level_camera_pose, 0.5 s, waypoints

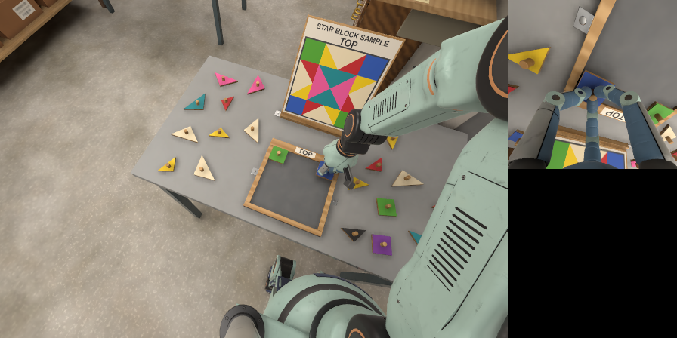R 239 670 288, -2 100 4, -90 -4 43, 7, tips 0 -10 146, 10 6 146, -11 6 146. Base. Head 21 67. Camera 714, 0 92 39, 100 0 0
R560667322498600504410496543007t500500500i500500500m500500500 B500500500 E500500

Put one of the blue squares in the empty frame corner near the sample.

R560670322497600504410496543000t500510495i488494493m513493493
